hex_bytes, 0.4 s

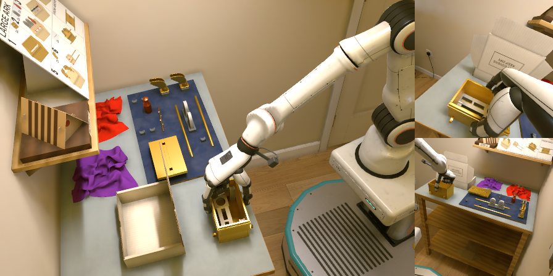R -7 1058 643, 5 97 -25, -98 -1 -22, 65, tips 21 8 177, 22 126 178, 9 64 90, -14 60 80, -31 59 72. Camera 1136, -5 76 65, 100 6 0

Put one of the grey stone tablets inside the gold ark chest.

8008008008008008006957FF7818007FF8738008007F38908037E388F7FD7E483D
